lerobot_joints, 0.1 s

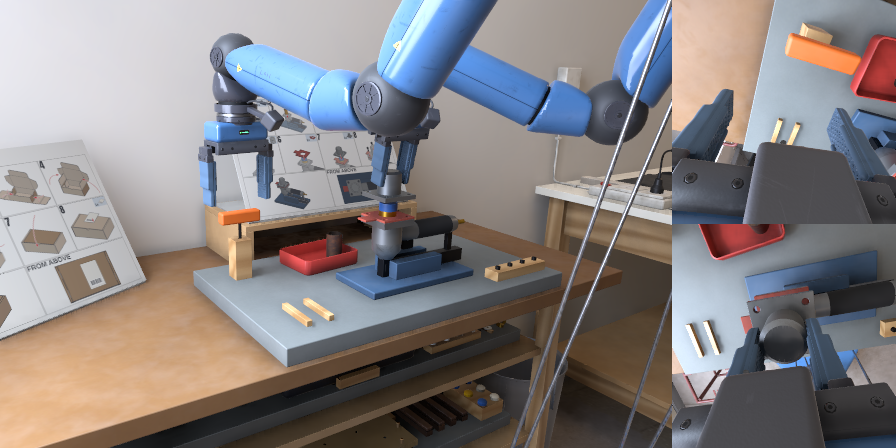R joints -42 18 96 -8 -105 41, 460 86 229, 20 0 -98, -3 -100 0, 43. L joints 12 26 79 0 -105 -8, 577 323 200, 0 0 -100, 7 -100 0, 94. Torso joints 845. Base. Camera -310 746 419, 79 -56 -27, -57 -82 2
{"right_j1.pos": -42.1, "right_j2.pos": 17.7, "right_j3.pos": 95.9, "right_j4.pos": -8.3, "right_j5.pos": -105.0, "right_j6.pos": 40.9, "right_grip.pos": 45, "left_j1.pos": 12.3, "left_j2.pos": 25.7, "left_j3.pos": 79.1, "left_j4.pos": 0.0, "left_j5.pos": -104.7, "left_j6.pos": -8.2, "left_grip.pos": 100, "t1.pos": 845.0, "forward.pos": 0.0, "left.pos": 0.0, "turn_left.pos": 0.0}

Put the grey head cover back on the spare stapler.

{"right_j1.pos": -42.1, "right_j2.pos": 17.7, "right_j3.pos": 96.0, "right_j4.pos": -8.3, "right_j5.pos": -105.1, "right_j6.pos": 40.9, "right_grip.pos": 35, "left_j1.pos": 13.8, "left_j2.pos": 28.1, "left_j3.pos": 75.5, "left_j4.pos": 0.0, "left_j5.pos": -103.5, "left_j6.pos": -14.4, "left_grip.pos": 100, "t1.pos": 845.0, "forward.pos": 0.0, "left.pos": -0.1, "turn_left.pos": 0.0}
